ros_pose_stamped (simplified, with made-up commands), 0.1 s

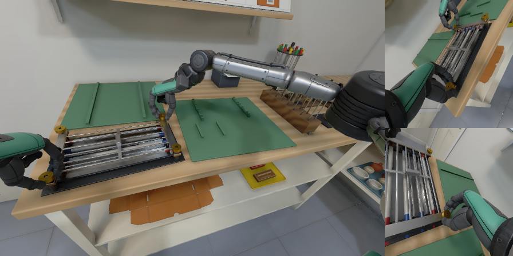R 637 -134 873, 2 3 -100, 64 77 4, 17, tips 16 29 125, 24 61 125, 7 62 126, -10 40 66, -22 39 59. L 479 143 871, 4 -2 -100, -82 57 -4, 15, tips 16 -32 124, 23 -61 124, 6 -64 124, -10 -40 64, -21 -39 58. Base. Head -22 25. Camera 203 -35 1185, 69 -35 -63, -37 -92 10
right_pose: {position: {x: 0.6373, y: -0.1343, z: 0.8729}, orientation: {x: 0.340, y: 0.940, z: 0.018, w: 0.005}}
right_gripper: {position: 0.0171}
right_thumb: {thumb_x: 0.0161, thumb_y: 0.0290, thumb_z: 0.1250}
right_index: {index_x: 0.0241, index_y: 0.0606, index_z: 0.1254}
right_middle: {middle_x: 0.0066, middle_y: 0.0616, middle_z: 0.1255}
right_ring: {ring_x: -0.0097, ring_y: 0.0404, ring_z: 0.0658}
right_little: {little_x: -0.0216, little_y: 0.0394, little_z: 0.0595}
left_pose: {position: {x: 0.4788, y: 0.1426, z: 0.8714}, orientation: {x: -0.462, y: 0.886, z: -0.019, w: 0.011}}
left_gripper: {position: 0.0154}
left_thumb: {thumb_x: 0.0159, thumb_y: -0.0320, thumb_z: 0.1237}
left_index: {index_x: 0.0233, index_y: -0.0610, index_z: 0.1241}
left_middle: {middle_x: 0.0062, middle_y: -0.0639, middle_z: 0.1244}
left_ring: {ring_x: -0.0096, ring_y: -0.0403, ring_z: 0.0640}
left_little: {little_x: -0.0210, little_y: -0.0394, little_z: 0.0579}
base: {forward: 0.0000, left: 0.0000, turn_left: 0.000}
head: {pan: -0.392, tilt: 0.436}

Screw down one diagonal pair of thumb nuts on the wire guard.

right_pose: {position: {x: 0.6376, y: -0.1341, z: 0.8726}, orientation: {x: 0.340, y: 0.940, z: 0.018, w: 0.005}}
right_gripper: {position: 0.0007}
right_thumb: {thumb_x: 0.0179, thumb_y: 0.0573, thumb_z: 0.1142}
right_index: {index_x: 0.0222, index_y: 0.0509, index_z: 0.1218}
right_middle: {middle_x: 0.0055, middle_y: 0.0498, middle_z: 0.1199}
right_ring: {ring_x: -0.0097, ring_y: 0.0404, ring_z: 0.0632}
right_little: {little_x: -0.0205, little_y: 0.0394, little_z: 0.0569}
left_pose: {position: {x: 0.4804, y: 0.1420, z: 0.8724}, orientation: {x: -0.463, y: 0.886, z: -0.021, w: 0.012}}
left_gripper: {position: 0.0004}
left_thumb: {thumb_x: 0.0182, thumb_y: -0.0588, thumb_z: 0.1126}
left_index: {index_x: 0.0216, index_y: -0.0507, index_z: 0.1205}
left_middle: {middle_x: 0.0052, middle_y: -0.0494, middle_z: 0.1179}
left_ring: {ring_x: -0.0096, ring_y: -0.0403, ring_z: 0.0611}
left_little: {little_x: -0.0205, little_y: -0.0394, little_z: 0.0564}
base: {forward: 0.0000, left: 0.0000, turn_left: -0.001}
head: {pan: -0.389, tilt: 0.435}
